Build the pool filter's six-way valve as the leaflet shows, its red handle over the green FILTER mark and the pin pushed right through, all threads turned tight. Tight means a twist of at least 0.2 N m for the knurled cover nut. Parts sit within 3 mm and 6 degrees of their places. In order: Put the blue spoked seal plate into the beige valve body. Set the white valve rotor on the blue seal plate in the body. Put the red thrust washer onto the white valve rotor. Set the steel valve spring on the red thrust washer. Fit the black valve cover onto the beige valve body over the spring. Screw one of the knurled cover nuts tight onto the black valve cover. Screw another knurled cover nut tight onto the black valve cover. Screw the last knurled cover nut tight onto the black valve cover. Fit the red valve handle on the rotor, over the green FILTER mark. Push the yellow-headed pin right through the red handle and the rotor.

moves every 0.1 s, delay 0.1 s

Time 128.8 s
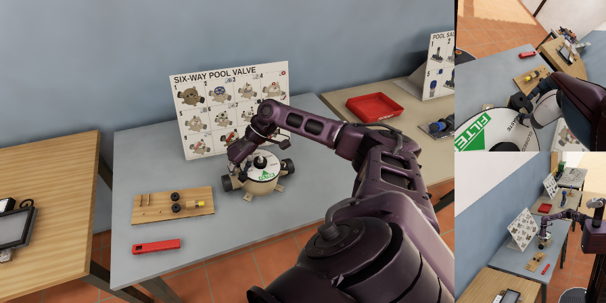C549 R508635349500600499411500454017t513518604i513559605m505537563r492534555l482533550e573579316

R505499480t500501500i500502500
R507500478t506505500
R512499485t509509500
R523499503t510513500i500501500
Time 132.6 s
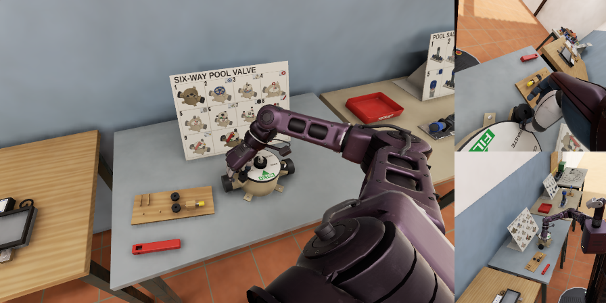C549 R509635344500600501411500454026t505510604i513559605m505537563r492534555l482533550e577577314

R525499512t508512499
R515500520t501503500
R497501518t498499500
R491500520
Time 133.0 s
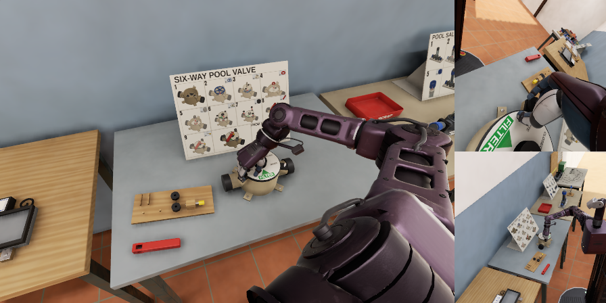C548 R517635347500600499411499454016t516521604i514562605m505537563r492534555l482533550e579574314

R490501521
R482501506i498488499
R474500486i499489499
R484499478i500497500
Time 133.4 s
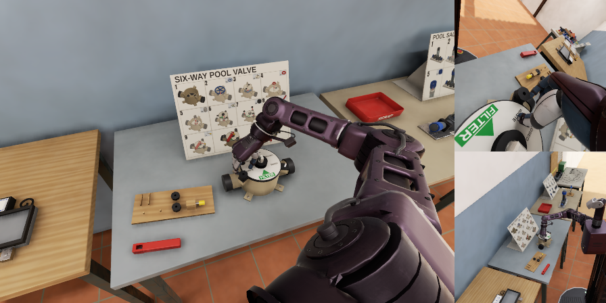C549 R512635351500600499411499454018t513518604i513562605m505537563r492534555l482533550e574579316

R500499480i500501500
R506499479
R508499480t508506500i500502500
R517499494t510511500
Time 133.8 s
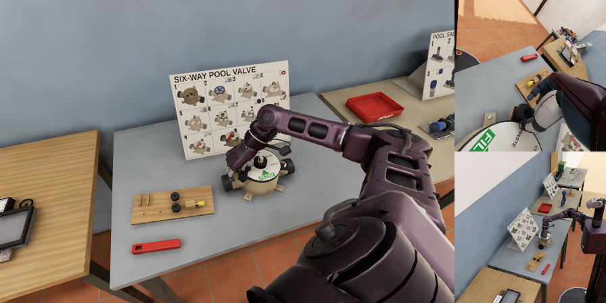C549 R509635344500600500411500454026t506509604i513560605m505537563r492534555l482533550e577577314

R525499512t507512499
R515500519t501503500
R498501518t498499500
R491500520
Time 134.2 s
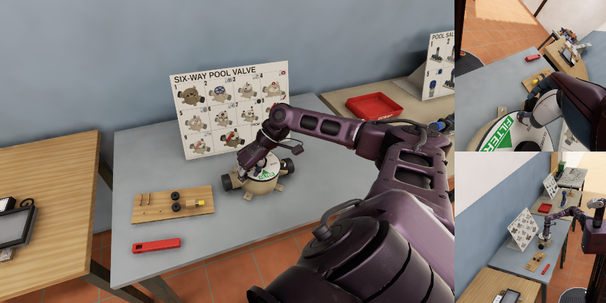C548 R517635346500600499411499454016t515521604i514562605m505537563r492534555l482533550e579574314

R490500521i498493499
R482501506i499488499
R474501487i500489499
R484499479i500498500
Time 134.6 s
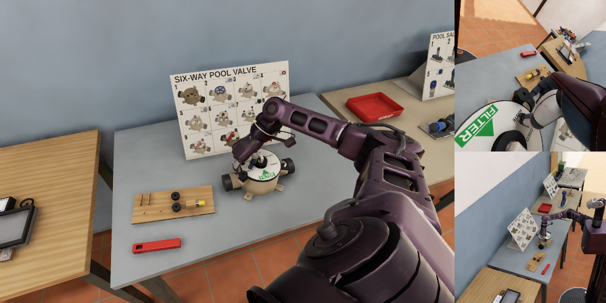C548 R514635352500600500411500454019t513518604i512564605m505537563r492534555l482533550e574580316

R500498479i500501500
R507499479
R508500480t508506500
R517499494t511511500
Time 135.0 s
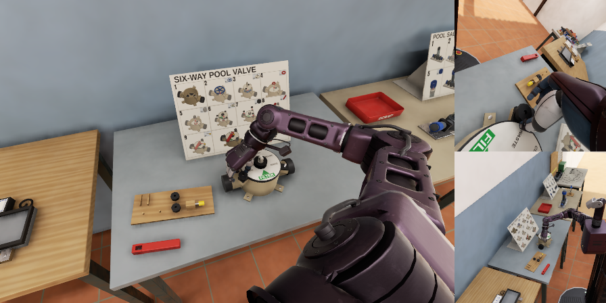C549 R510635344500600500411500454026t505510604i513560605m505537563r492534555l482533550e577577313

R525499512t508512500
R514500519t502503500e497498503
R498501518t498499500
R491500520
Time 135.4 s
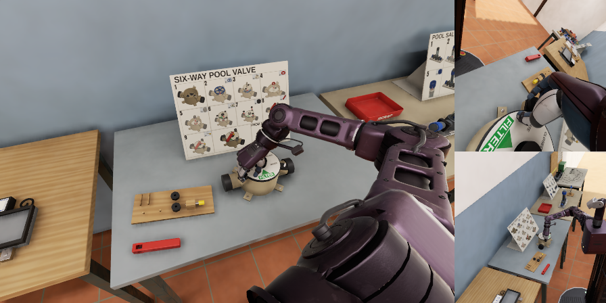C548 R517635346500600499411499454016t516521604i514562605m505537563r492534555l482533550e579574314

R490500521
R482501507i499489499
R474500487i499490499
R484498479i500497500
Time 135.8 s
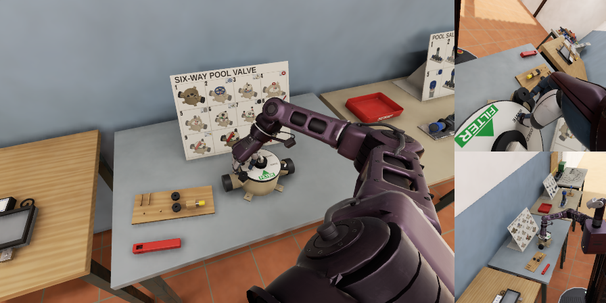C549 R512636352500600499411499454018t513518604i513562605m505537563r492534555l482533550e573579316

R500498479i500501500
R507500479
R507500479t509505501
R510499490t515507501
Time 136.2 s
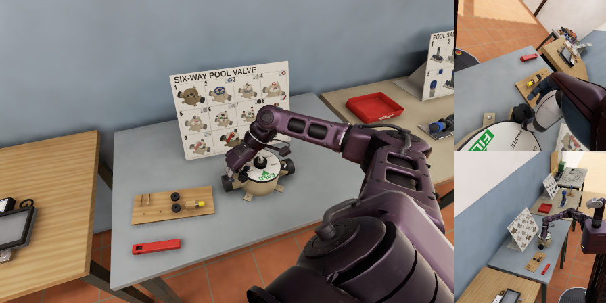C549 R509636344500600501411500454023t500512603i513560605m505537563r492534555l482533550e577577314

R511499502t518512501
R505499510t514512499
R499500512t502503500
R498501508t497498500
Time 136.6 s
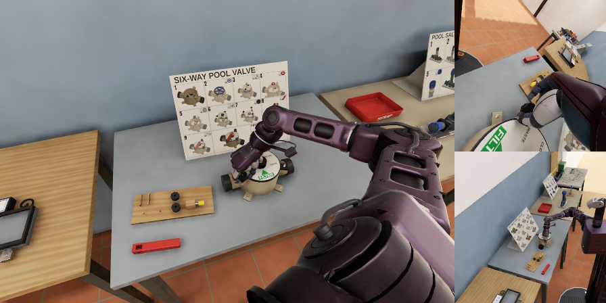C548 R512635345500600500411500454016t516520604i513560605m505537563r492534555l482533550e577576314

hold
hold
Rt498499500
R500500499500503500500
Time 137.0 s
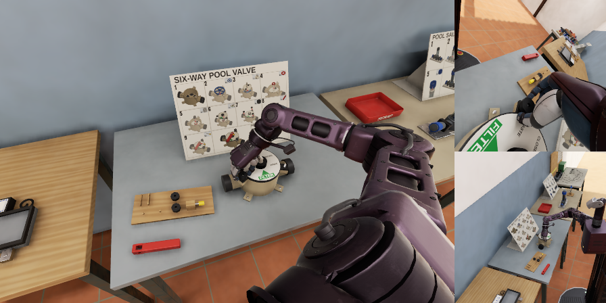C548 R512636347500600500411500454018t514518604i513560605m505537563r492534555l482533550e576577314

R500500500500516500500
R499499500500527500500
R499498499501520500500
R499498499
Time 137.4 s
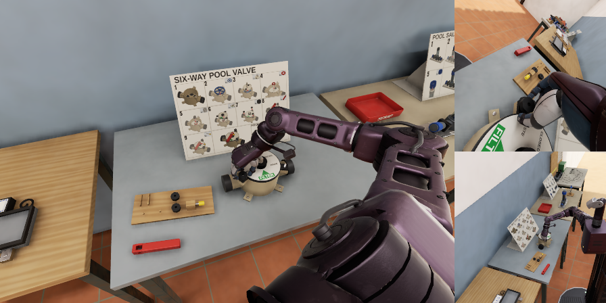C549 R512636347500600500405500468018t513518604i513560605m505537563r492534555l482533550e580574312

R499499499500501500500
hold
Rt500505500i500497500
hold
